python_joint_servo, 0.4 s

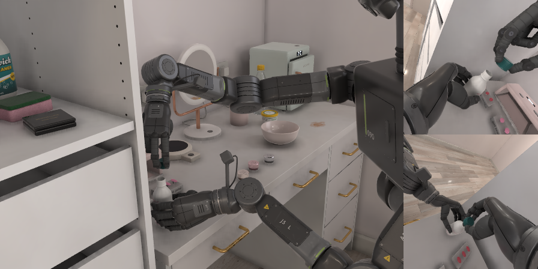R joints 90 13 -51 57 86 -87 -41, 620 -34 181, -1 0 -100, 17 99 0, 17, tips 13 32 124, 24 64 125, 4 65 125, -10 42 56, -22 42 51. L joints 39 10 -46 98 -22 -53 128, 627 -25 69, 62 -72 -31, -76 -66 0, 40, tips 16 -18 124, 21 -74 125, 4 -74 125, -13 -71 121, -27 -69 109. Torso joints 187. Camera 592 886 607, -7 -93 -37, -100 8 -3
right.servo_j([1.570, 0.232, -0.890, 1.001, 1.505, -1.524, -0.708])
right.gripper.move(0.017)
right.move_thumb(0.013, 0.032, 0.124)
right.move_index(0.024, 0.064, 0.125)
right.move_middle(0.004, 0.065, 0.125)
right.move_ring(-0.010, 0.042, 0.056)
right.move_little(-0.022, 0.042, 0.051)
left.servo_j([0.684, 0.176, -0.798, 1.709, -0.380, -0.917, 2.234])
left.gripper.move(0.040)
left.move_thumb(0.016, -0.018, 0.124)
left.move_index(0.021, -0.074, 0.125)
left.move_middle(0.004, -0.074, 0.125)
left.move_ring(-0.013, -0.071, 0.121)
left.move_little(-0.027, -0.069, 0.109)
torso.move(0.187)

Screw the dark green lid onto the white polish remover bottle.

right.servo_j([1.600, 0.176, -0.893, 0.880, 1.513, -1.538, -0.816])
right.gripper.move(0.002)
right.move_thumb(0.018, 0.069, 0.105)
right.move_index(0.020, 0.043, 0.117)
right.move_middle(0.005, 0.046, 0.116)
right.move_little(-0.021, 0.041, 0.051)
left.servo_j([0.684, 0.177, -0.797, 1.710, -0.379, -0.917, 2.234])
left.gripper.move(0.026)
left.move_thumb(0.017, -0.060, 0.109)
left.move_index(0.020, -0.049, 0.119)
left.move_middle(0.004, -0.060, 0.121)
left.move_ring(-0.012, -0.065, 0.120)
